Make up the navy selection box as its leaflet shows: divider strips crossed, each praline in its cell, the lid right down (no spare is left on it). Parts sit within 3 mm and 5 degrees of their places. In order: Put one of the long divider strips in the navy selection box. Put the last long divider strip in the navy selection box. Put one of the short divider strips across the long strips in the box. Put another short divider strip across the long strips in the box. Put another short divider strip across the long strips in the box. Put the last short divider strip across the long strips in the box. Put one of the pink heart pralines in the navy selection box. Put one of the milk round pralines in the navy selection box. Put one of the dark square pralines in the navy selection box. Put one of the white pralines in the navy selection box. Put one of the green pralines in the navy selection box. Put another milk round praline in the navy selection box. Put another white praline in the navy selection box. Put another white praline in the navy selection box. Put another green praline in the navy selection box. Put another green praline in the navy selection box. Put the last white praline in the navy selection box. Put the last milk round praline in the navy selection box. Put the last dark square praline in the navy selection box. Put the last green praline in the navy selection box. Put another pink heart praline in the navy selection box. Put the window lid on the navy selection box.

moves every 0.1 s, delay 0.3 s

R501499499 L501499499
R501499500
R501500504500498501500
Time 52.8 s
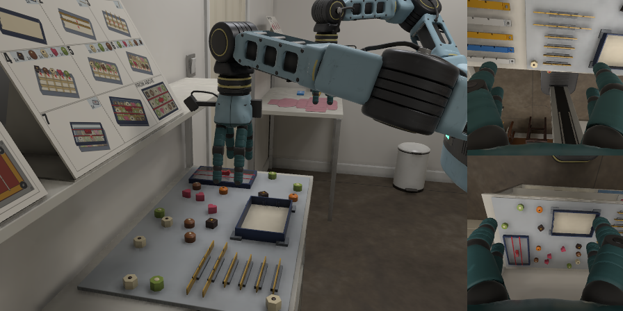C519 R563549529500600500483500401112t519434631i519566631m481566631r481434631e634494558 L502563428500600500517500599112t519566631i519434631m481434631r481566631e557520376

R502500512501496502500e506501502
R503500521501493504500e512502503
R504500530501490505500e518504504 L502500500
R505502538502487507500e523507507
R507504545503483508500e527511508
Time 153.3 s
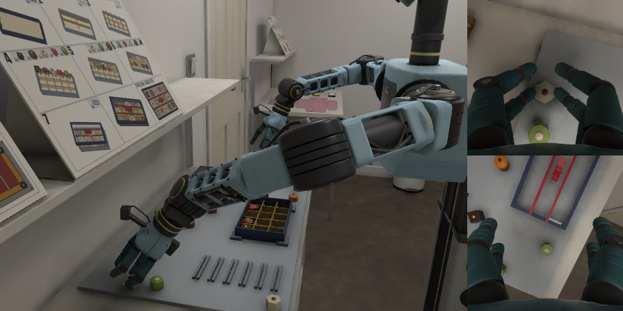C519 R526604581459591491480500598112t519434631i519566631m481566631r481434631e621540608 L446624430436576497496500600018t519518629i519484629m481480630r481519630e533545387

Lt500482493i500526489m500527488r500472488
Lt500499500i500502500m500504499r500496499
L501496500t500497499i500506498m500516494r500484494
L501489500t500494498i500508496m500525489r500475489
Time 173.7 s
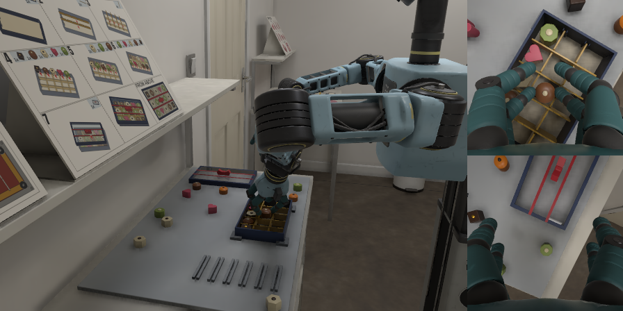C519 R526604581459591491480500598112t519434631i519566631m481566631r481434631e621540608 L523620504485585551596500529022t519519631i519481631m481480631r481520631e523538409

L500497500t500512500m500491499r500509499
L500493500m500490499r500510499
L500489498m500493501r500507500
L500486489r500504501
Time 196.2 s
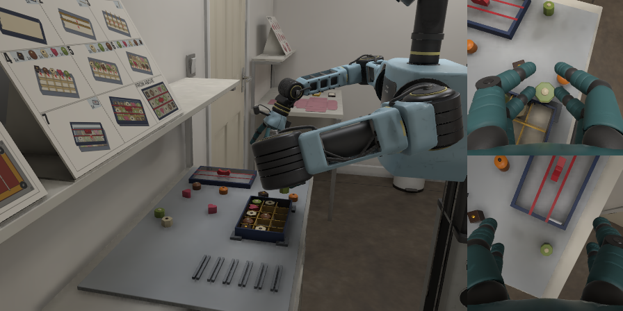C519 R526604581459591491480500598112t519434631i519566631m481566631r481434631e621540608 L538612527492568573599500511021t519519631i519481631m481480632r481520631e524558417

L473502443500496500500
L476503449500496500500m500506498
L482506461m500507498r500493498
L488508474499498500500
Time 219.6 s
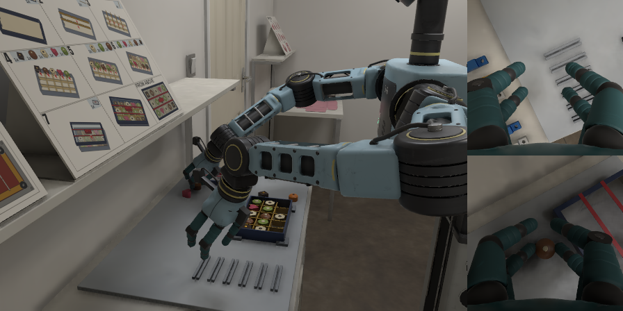C519 R470625561453577544569500573007t519486629i519510628m481520630r481480630e557551571 L491604429467591526562499579048t519532631i519468631m481468631r481532631e563540362

R508477495t500494502r500502501
R517472488499498500500r500503500
R530474478500497500500m500497500
R540480470500495500500r500504499
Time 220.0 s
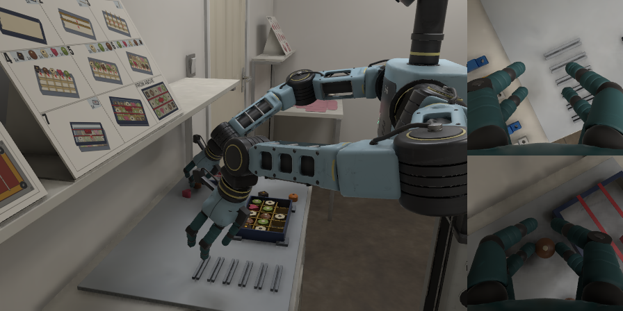C519 R470622561453577544569500573017t519483631i519516630m481521631r481479632e557550572 L491604429467591527562499579048t519532631i519468631m481468631r481532631e563540362

R547488464500495500500m500496499
R550494461500494500500
R551497461500495500500m500495499r500504499
R552499461500495499500r500505499e500498500
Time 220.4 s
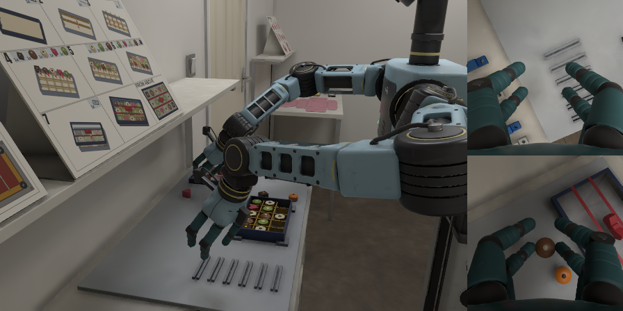C519 R480614553451577542565501576022t519481631i519519631m481521632r481479632e560544577 L491604429467591527562499579048t519532631i519468631m481468631r481532631e563540362

R552500461500495499500m500495499r500505498e497498496
R552500460500494499500
R552501460500494499500m500495498r500506498
R552500460500494499500m500494498
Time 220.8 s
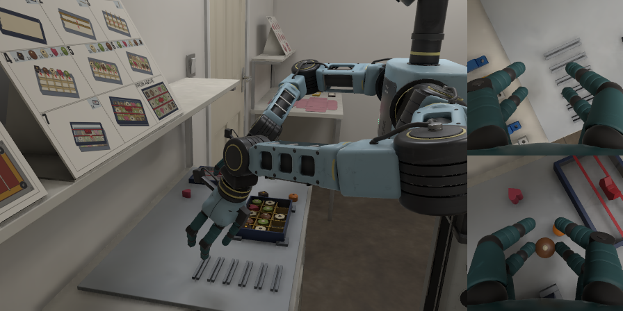C519 R497613539448576538560501580022t519481631i519519631m481521632r481479632e562543580 L491604429467591527562499579048t519532631i519468631m481468631r481532631e563540362

R552501460500494499500
R551501461500494499500r500506498
R548502464500495500500m500494498
R543504467500496500500m500493498r500507498e486506472
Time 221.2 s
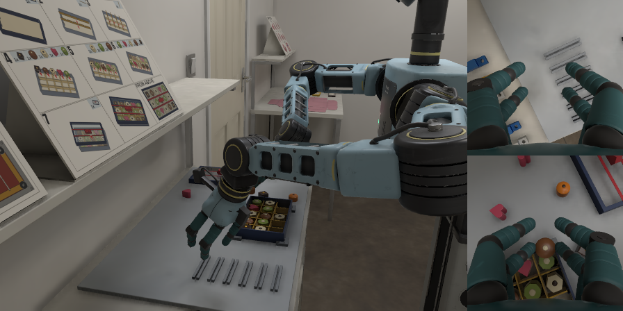C519 R515613526446576535554501584022t519481631i519519631m481521632r481480631e560543577 L491604429467591527562499579048t519532631i519468631m481468631r481532631e563540362

R533506475500497500500e487499473
R523508484500498499500e490496477
R512507492
Rm500493497
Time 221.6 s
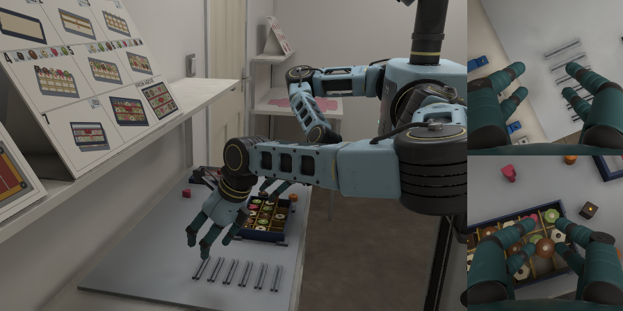C519 R530614513444576531549501587022t519481631i519519631m481520631r481480631e555547569 L491604429467591526562499579048t519532631i519468631m481468631r481532631e563540362

Rm500492497r500508498
L501499501
hold
hold
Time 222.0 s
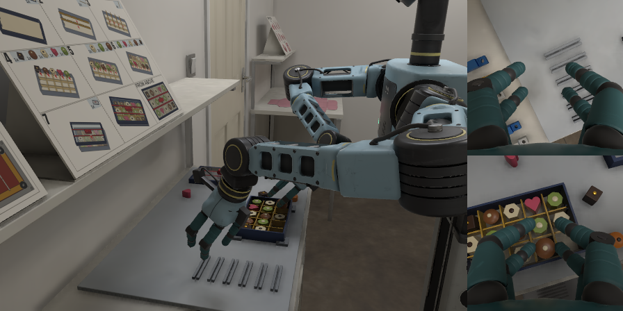C519 R534616510444577531548500588022t519481631i519519631m481520631r481480631e553546563 L491604429467591527562499579048t519532631i519468631m481468631r481532631e563540362

R501504501m500492498
R501508501r500509497
R501510501
R501509501m500491498
R501506501r500509497
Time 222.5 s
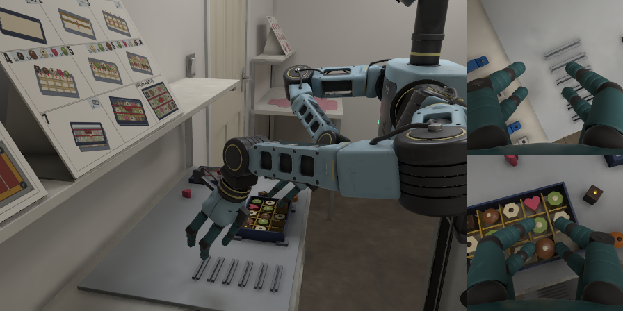C519 R534617510444577531548500588022t519481631i519519631m481520631r481480631e553546563 L491604429467591527562499579048t519532631i519468631m481468631r481532631e563540362

hold
Rr500510497
Rm500490497
hold
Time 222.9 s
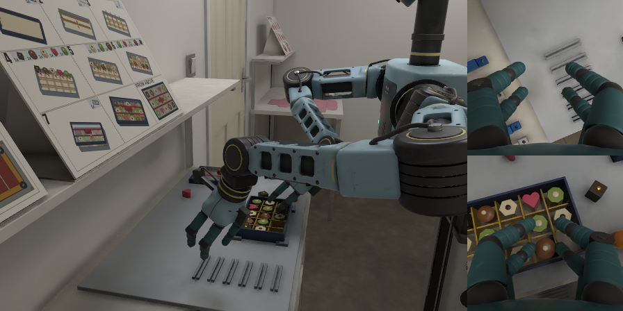C519 R534620510444577531548500588022t519481631i519519631m481520631r481480631e553548562 L490604429467591527562499579048t519532631i519468631m481468631r481532631e563540362

Rt500494500i500506500m500496498r500503498
R501499501t500487500i500513500m500505498r500495499
R501497501m500507498r500493499
R501493500m500509499r500492499
R501489501m500508501r500492501
R499487506499502499500m500506501r500494501
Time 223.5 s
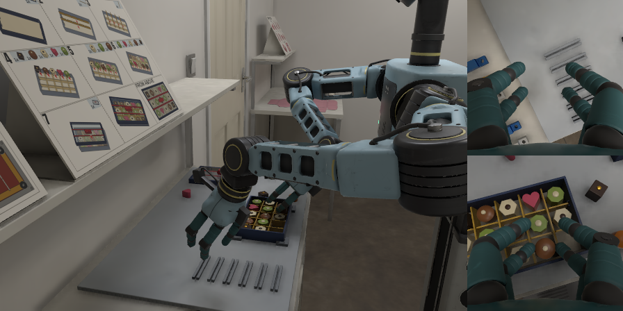C519 R534620510444577531548500588037t519473631i519526631m481522630r481478630e553548562 L491604429467591527562499579048t519532631i519468631m481468631r481532631e563540362

R497488513499506498500
R494491521498511496500
R492494528497515495500
R490497533496517495500
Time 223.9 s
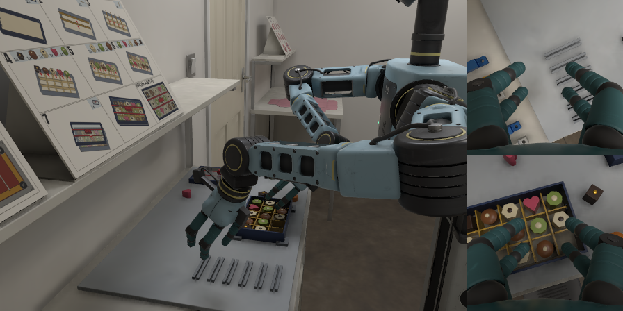C519 R534617511445577531549500587047t519468631i519532631m481531631r481470631e553546564 L491604429467591527562499579048t519532631i519468631m481468631r481532631e563540362

R490498536495519495500
R490500537494519495500
R490500538494520494500
R489501538494520495500
